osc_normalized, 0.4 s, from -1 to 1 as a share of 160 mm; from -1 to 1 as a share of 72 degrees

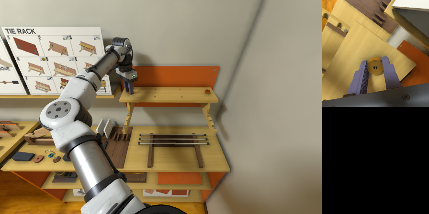R 835 169 370, 1 1 -100, 67 74 1, 25. Base. Head 0 39. Camera 256 0 730, 78 0 -63, 0 -100 0

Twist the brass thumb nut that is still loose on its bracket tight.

[0.000, 0.000, 0.000, -0.002, 0.000, -0.033, 0.71, 0.000, 0.000, 0.000, 0.000, 0.000]
